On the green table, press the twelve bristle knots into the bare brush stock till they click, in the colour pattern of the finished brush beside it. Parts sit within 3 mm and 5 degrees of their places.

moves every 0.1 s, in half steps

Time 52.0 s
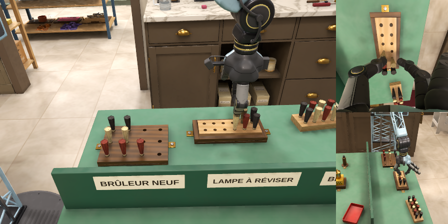C536 R546615420501600509508491599026t500475675i530623658m500524678r470623658e451480397

R498534495
R498538492
Rt500494503
Rt500491504
Rt500489505
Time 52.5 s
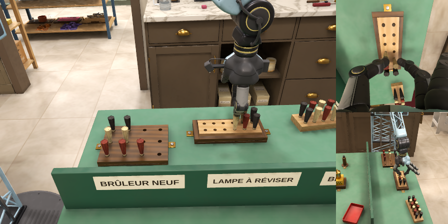C536 R546616418501600507508493599020t500481672i530623658m500524678r470623658e452482397

Rt500487506
R498528503t500486506
R500508509t500484507
R496486511t500484507
R477482501503504499500t500485506
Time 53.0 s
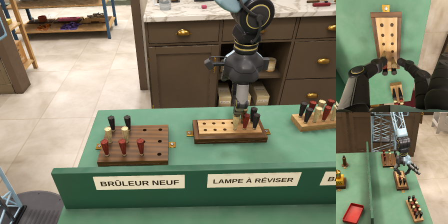C536 R546615420500600508508492599029t500473677i530623658m500524678r470623658e451480397

R451482481503508499500t500491503
R424486468503510499500t500503498
R409490462502512501500t500508497
R400496462500514500500t500508497
R399496459500514500500e456430484
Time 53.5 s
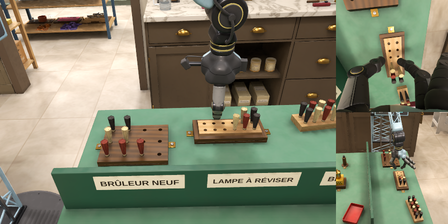C536 R528612413502600508517491598030t500471677i530623658m500524678r470623658e443464392

R398498461502514501500t500503499
R399500459501514503500
R399502459499514502500
R399502459499514502500
R398504461501514503500
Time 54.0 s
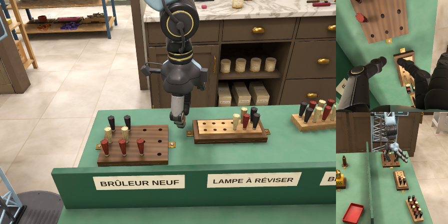C536 R503612403504600508529491595028t500473676i530623658m500524678r470623658e432450388

R398508461501514503500
R400512462499514502500
R403512464499514502500
R421516469499512502500
R443520475500508500500
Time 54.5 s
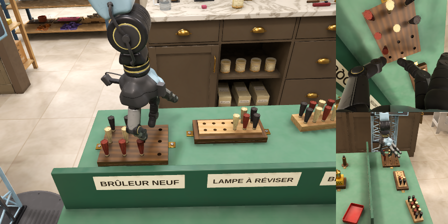C536 R479615393504600508540491591028t500473676i530623658m500524678r470623658e424442383

R470532488
R488540498
R500538500
R503530499
R500516500
